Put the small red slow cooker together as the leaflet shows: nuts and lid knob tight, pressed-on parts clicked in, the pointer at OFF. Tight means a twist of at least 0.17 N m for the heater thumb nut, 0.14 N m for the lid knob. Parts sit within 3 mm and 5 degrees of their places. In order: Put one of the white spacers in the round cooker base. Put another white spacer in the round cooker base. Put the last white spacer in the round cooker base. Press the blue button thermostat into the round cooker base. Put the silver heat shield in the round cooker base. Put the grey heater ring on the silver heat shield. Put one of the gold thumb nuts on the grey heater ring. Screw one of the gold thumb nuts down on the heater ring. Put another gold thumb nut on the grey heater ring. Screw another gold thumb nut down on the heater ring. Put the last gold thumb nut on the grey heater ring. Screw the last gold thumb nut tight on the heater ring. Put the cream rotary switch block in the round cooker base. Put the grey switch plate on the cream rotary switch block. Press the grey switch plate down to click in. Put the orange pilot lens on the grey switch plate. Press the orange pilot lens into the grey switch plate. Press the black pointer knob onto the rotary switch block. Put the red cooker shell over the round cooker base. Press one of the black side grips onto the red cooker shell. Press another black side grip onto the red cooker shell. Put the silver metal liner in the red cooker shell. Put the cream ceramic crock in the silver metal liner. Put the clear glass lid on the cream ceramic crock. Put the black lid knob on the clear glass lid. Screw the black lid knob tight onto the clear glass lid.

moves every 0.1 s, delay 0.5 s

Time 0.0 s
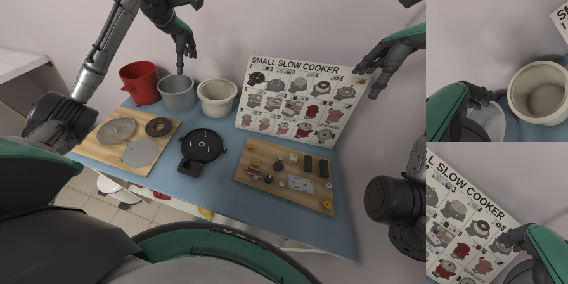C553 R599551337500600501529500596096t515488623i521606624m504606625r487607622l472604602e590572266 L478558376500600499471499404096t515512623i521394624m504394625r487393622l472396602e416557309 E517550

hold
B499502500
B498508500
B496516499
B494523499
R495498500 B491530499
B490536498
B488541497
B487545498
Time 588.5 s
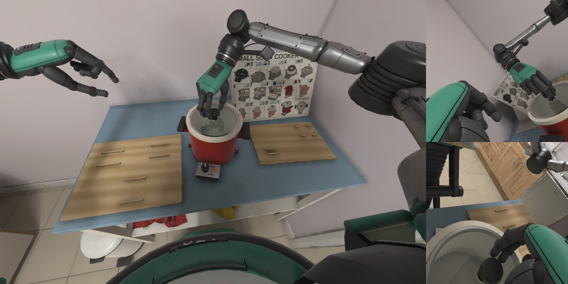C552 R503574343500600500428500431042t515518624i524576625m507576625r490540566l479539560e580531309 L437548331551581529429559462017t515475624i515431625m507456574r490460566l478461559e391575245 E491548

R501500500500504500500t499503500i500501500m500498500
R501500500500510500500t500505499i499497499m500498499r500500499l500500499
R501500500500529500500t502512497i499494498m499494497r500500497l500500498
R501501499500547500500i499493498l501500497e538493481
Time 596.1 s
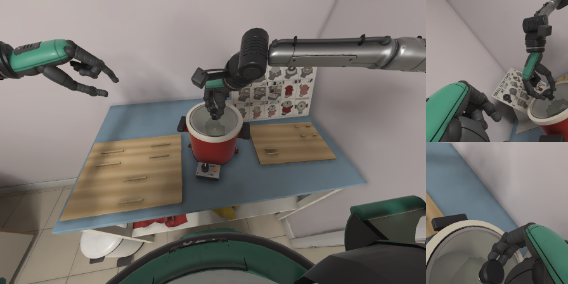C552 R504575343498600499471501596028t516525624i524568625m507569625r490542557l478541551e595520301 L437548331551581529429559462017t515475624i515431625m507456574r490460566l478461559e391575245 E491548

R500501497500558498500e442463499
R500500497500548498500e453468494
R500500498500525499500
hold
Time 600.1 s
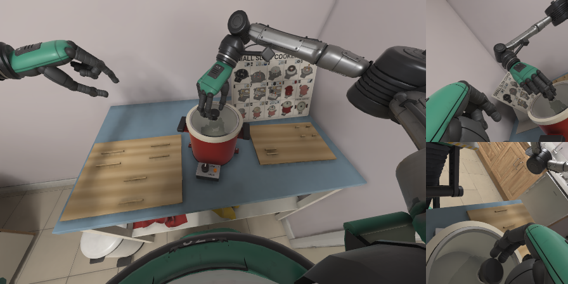C552 R504575343500600500428500431043t515518624i523575626m507576625r490541566l479539560e580533309 L437548331551581529429559462017t515475624i515431625m507456574r490460566l478461559e391575246 E491548

Rt500504500i500499500m500495500
R500500500500501500500t500504500m500494500
R500500500500502500500t500501499i500497499m500499499
R500500500500504500500t500508498i500493499m499496498r500500499l500500499e503497499
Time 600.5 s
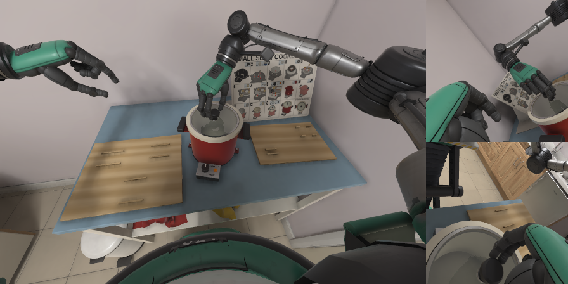C552 R503575343500600500427500431035t515521624i524572626m507572625r490541566l479539560e581533309 L437548331551581529429559462017t515475624i515431625m507456574r490460566l478461559e391575245 E491548

R500500500500507500500t501513497i499491498m499494497r500500497l501500497e507496497
R501500500500523500500i499493498
R501500499500543500500t502513497m500494498r500500497l501501497
R502500499500553500500t502514497i499493498r500500497l501501497e541492478
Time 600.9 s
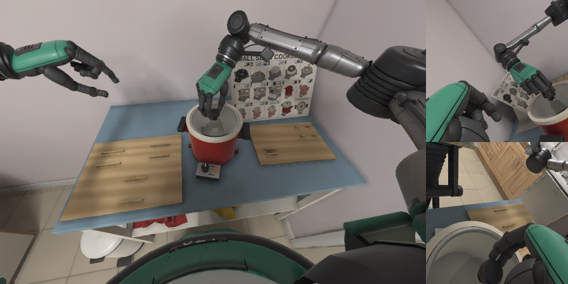C552 R503575343500600500427500432031t515523625i524570626m507569626r490541566l479539560e581533309 L437548331551581529429559462017t515475624i515431625m507456574r490460566l478461559e391575245 E491548

R502501499500554500500t502516496i499492498m500493498
R501501498501552500500t503518495i499490498m500492497r500500497l500500498
R500500498501548500500l500500498
R500500498500546501500i498490498m500491497r499501497l500500498e509485491
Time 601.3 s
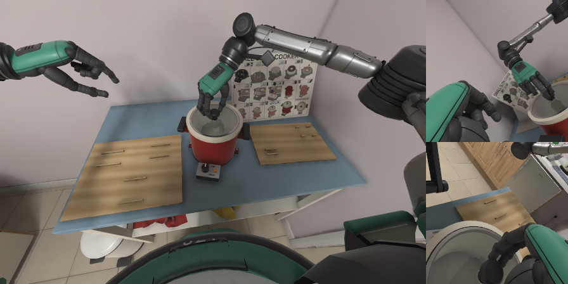C552 R503575343501600500408500462029t514524624i524569625m506568625r490541563l479539557e590532305 L437548331551581529429559462017t515475624i515431625m507456574r490460566l478461559e391575245 E491548

R500501498500545500500l500501498
R500501498501545500500
R500500498501547499500r500501498l500501499
R499500499500552499500
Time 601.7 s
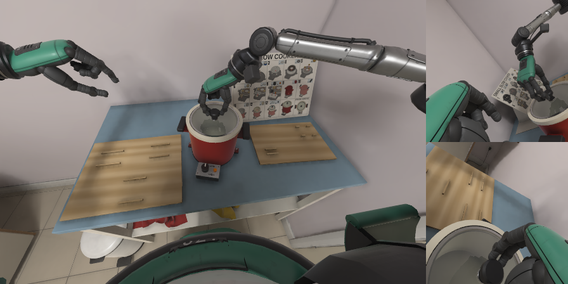C552 R504575343500600499407501536028t514525624i524568625m506568625r491541559l479540554e601526298 L437548331551581529429559462017t515475624i515431625m507456574r490460566l478461559e391575246 E491548

R499500499500557499500
R499500499501559499500e453491524
R499500499501559499500
R498500499500559498500e444492518 Le500500500
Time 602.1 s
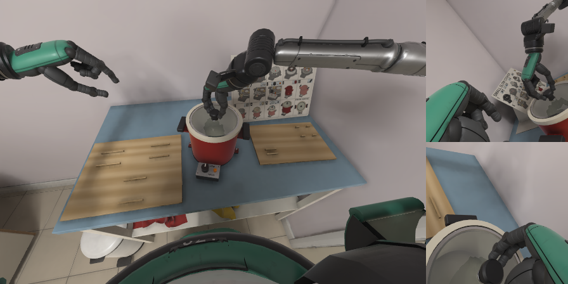C552 R504575343499600499450500587028t514525624i524569625m506568625r490542557l479541552e599522299 L437548331551581529429559462017t515475624i515431625m507456574r490460566l478461559e391575245 E491548

R498500499499558498500e441477510
R499500499500558498500e443463500
R499500499500550498500e452465494
R499499499500528499500
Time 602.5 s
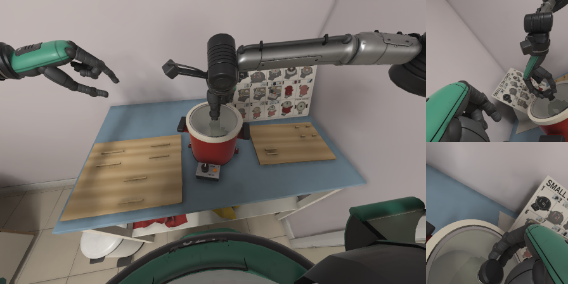C552 R504575342498600500533501594028t515525624i524569625m506568625r490542556l478541551e581519308 L437548331551581529429559462017t515475624i515431625m507456574r490460566l478461559e391575245 E491548

R500499500
hold
hold
hold
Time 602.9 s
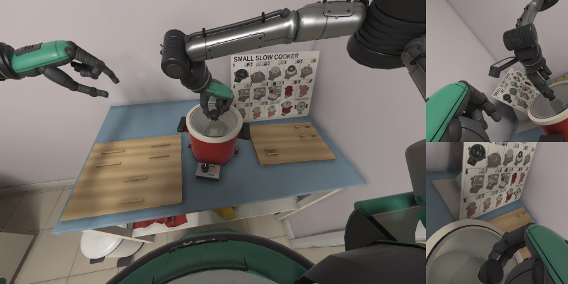C552 R504575342499600501591501541028t515525624i524569625m506568625r490542556l478541551e559507309 L437548331551581529429559462017t515475624i515431625m507456574r490460566l478461559e391575245 E491548

hold
R500499499
hold
hold
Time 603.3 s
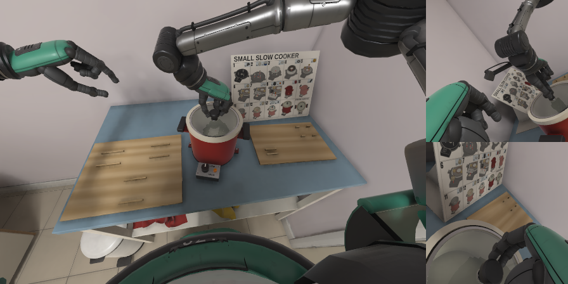C552 R503575342499600501594501534028t515525624i524569625m506568625r490542556l478541551e557506309 L437548331551581529429559462017t515475624i515431625m507456574r490460566l478461559e391575245 E491548

R499499501t503515497i499491498m500493498r500501500e497495498
R498498502500499500500t501506499i499496499m500497499e495492497
R498498501500498500500t500499500i500501500m500501500r500499500e496492497
R499499500500494500500r500499500e500493497
R501500500500476500500t500499500i500502500m500502500
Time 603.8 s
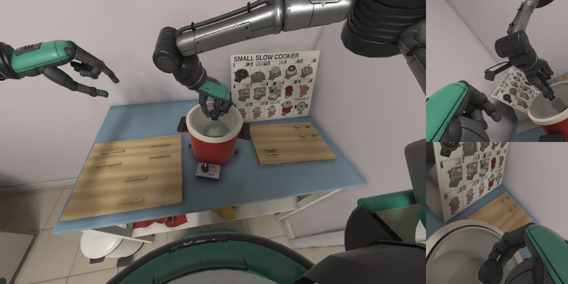C552 R503575342499600501594501534028t515525624i524569625m506568625r490542556l478541551e557506309 L437548331551581529429559462017t515475624i515431625m507456574r490460566l478461559e391575245 E491548

R501499500500458500500t500498500i500502500m500502500
R501499499500451500500t499496500i500505500m500505500
R502499499500449500500t499495500m500505500r500498503l501498502
R502500500500449501500t500497500r500499506l500498505
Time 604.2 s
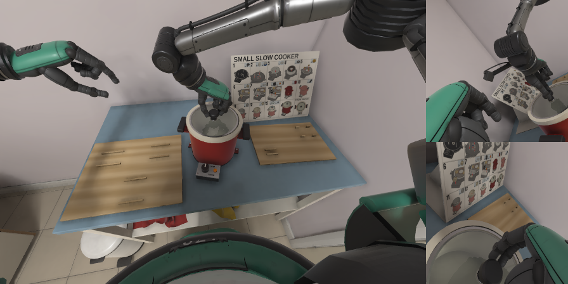C552 R503575343499600500592501538032t516523624i524570626m506569625r490542556l478541551e556503308 L437548331551581529429559462017t515475624i515431625m507456574r490460566l478461559e391575245 E491548

R501500500499449501500r500499505l500499504e549505486
R501500500499448500500l500500503
R501500500500452501500r500500502
R501500500500470501500r500500502l500500502
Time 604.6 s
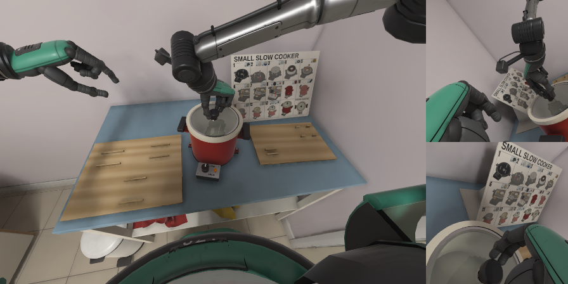C552 R503575343500600500548500588040t515519624i524575626m506574625r490541557l479541552e571501305 L437548331551581529429559462017t515475624i515431625m507456574r490460566l478461559e391575245 E491548

Rr500500502
R500500500500499501500r500500502l500500502
Rr500500502
R500500500l501500501
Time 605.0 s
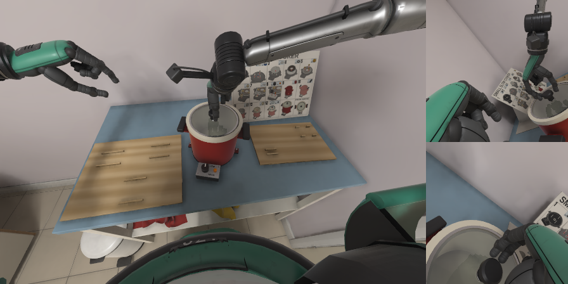C552 R503575343500600500475500597042t515518624i524575626m506575625r490540562l478539556e590505299 L437548331551581529429559462017t515475624i515431625m507456574r490460566l478461559e391575245 E491548

R500500500500500500500t500502500i500496500m500497500l501500501
Rt500504500i500494500m500495500
R499500501t500504500i500494500m500495500
Rt500504500i500499500m500495500
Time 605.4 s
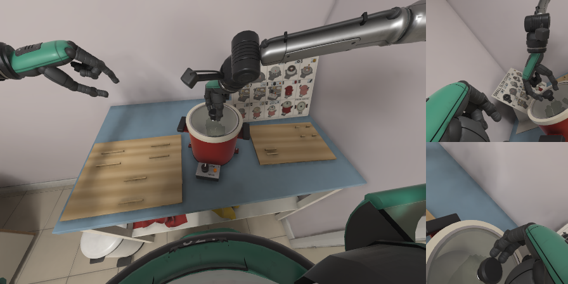C552 R504575343499600500466500594042t515518624i524575626m506575625r490540565l478539559e593507298 L437548331551581529429559462017t515475624i515431625m507456574r490460566l478461559e391575245 E491548

R500500500500501500500t500503500m500495500e498495499
R501500499500502500500t499503500m500495500e498495499
R500499499500502500500t499500500i500498500m500499500e498500501
R500500500500504500500t500505499i499495499m500497498l500500499e497500502
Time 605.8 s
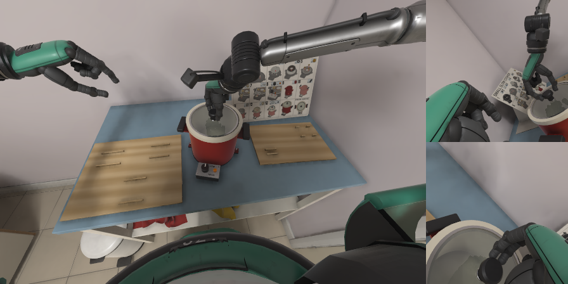C552 R503575343499600500466500594035t515521624i524571626m506571625r490540566l479539559e592507298 L437548331551581529429559462017t515475624i515431625m507456574r490460566l478461559e391575245 E491548

R500500500500510500500t501512497i499492498m500494497r500500497l500500497e493497503
R501500499500526500500t501513497m500493497
R500500499500541500500r500500497l501500497e465488512
R499500499500548499500t502513497i499493499m499493498r500500497l501501498
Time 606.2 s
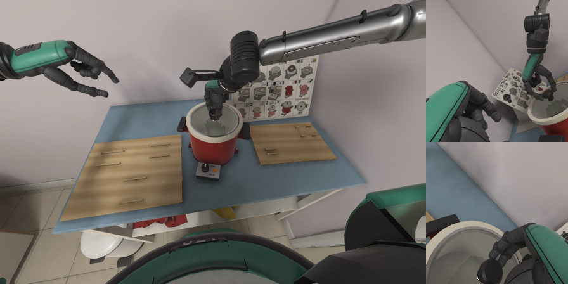C552 R503575343499600500468500595032t515523624i524571626m506569626r490540566l479539559e592506298 L437548331551581529429559462017t515475624i515431625m507456574r490460566l478461559e391575245 E491548

R499500499500550499500t502515497i499492499m499492498r500500497l501501498
R499500499500551499500t503517496i499491498m499491497r500500497l500500498e454498512
R500500499500550499500t503518496r500500497l500500498
R500500499500550499500l500500498
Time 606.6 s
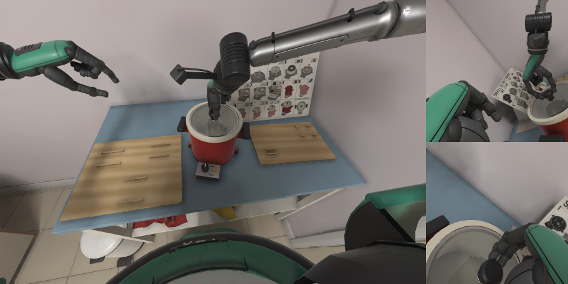C552 R503575343498600500503500600029t515524624i524569625m507568625r490540563l479539556e583503301 L437548331551581529429559462017t515475624i515431625m507456574r490460566l478461559e390575245 E491548

R500500499500547499500r499501498l500501498e466506505
R499499499500530500500
Rt508517496i498491498
Rr500501499l500501499
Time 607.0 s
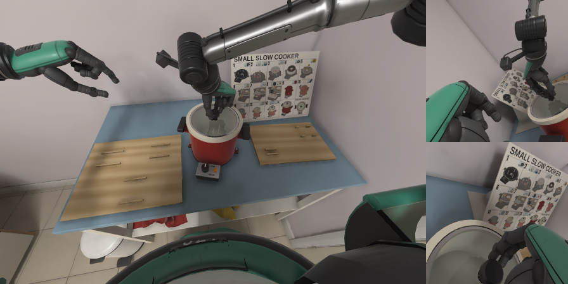C552 R503575342499600500570501571028t514524624i524568625m506567625r491540559l479540554e565502307 L437548331551581529429559462017t515475624i515431625m507456574r490460566l478461559e391575245 E491548

hold
hold
Rm500494498r500501499
R499499501t502508498i499495499m500497499r500501500
